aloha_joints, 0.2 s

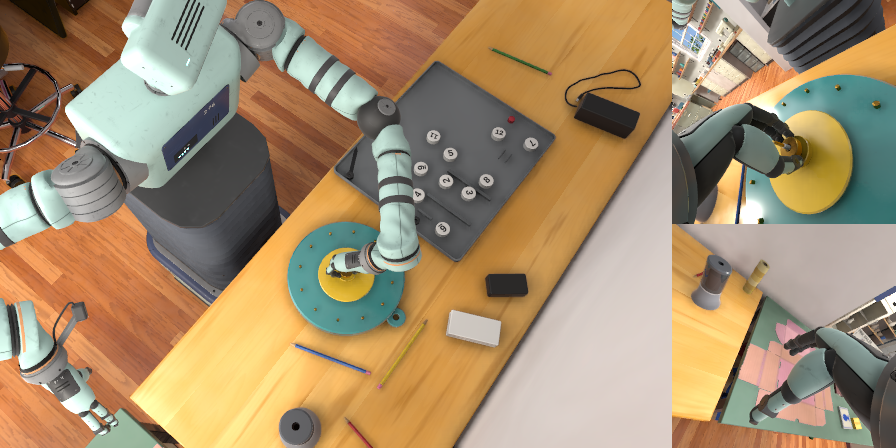R joints 126 141 -95 131 -121 88 -169, 362 -482 262, 1 0 -100, 94 -34 0, 81, tips 13 -10 103, 18 89 104, 3 90 105. L joints 85 26 -62 63 144 -108 -56, 516 0 58, 1 0 -100, 78 62 0, 22, tips 13 -21 104, 20 -56 105, 5 -56 105. Torso joints 157. Base. Camera 718 -311 1198, -23 31 -92, 79 61 1
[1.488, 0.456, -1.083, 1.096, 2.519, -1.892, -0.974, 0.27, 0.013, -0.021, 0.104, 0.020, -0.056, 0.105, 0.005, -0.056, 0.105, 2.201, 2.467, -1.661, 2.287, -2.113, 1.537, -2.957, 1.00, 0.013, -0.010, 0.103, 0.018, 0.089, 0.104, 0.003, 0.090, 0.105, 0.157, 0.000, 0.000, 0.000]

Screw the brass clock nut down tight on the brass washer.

[1.535, 0.382, -1.107, 0.972, 2.619, -2.079, -1.068, 0.27, 0.014, -0.021, 0.104, 0.020, -0.057, 0.105, 0.005, -0.056, 0.105, 2.201, 2.469, -1.660, 2.289, -2.113, 1.539, -2.956, 1.00, 0.013, -0.010, 0.103, 0.018, 0.089, 0.104, 0.003, 0.090, 0.105, 0.157, 0.000, 0.000, 0.000]
